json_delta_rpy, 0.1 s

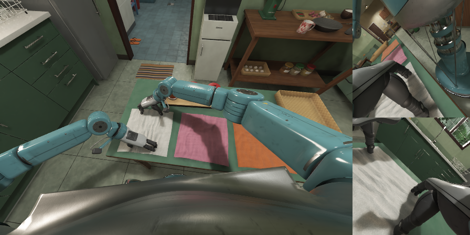R 501 94 799, 0 0 -100, 22 98 0, 96, tips 15 -8 124, 21 102 125, 4 102 125. L 311 136 799, 0 0 -100, 22 98 0, 96, tips 15 9 124, 21 -102 125, 4 -102 125. Base. Camera 135 -7 1348, 51 -5 -86, -10 -100 0

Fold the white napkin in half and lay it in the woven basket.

{"right": {"position": {"x": 0.0, "y": -0.1, "z": -1.4}}, "left": {"position": {"x": 0.0, "y": 0.0, "z": -1.1}}}
